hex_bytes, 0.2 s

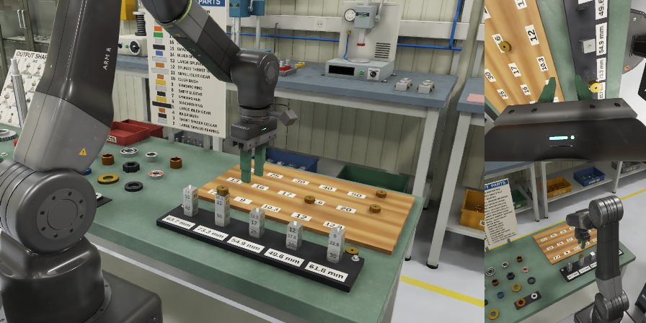R 30 358 839, -1 100 0, -60 -1 -80, 37. Base. Camera 468, 1 37 93, 100 -2 0

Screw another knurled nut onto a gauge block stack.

8C167B8688058033D7A8B800800800
